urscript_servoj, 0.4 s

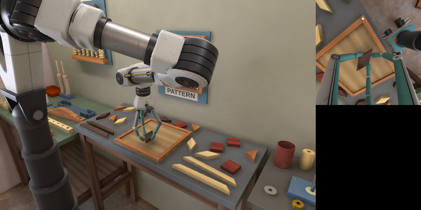R joints 57 62 -98 135 52 -76 -37, 354 -218 51, 0 0 -100, -43 91 0, 36, tips 0 -26 200, 16 9 198, -24 15 200. Torso joints 495. Base. Camera -253 -787 563, 71 58 -40, 62 -78 -4
servoj([1.0017, 1.0877, -1.7088, 2.3497, 0.9076, -1.3271, -0.6434])
rq_move(203)
set_thumb([0.000, -0.026, 0.200])
set_index([0.016, 0.009, 0.198])
set_middle([-0.024, 0.015, 0.200])
set_torso([0.495])
set_base([0.000, 0.000, 0.0000])

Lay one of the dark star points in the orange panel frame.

servoj([1.0015, 1.0915, -1.7112, 2.3490, 0.9070, -1.3228, -0.6637])
rq_move(228)
set_thumb([0.000, -0.019, 0.198])
set_index([0.012, 0.007, 0.197])
set_middle([-0.016, 0.006, 0.197])
set_base([0.000, 0.000, -0.0001])
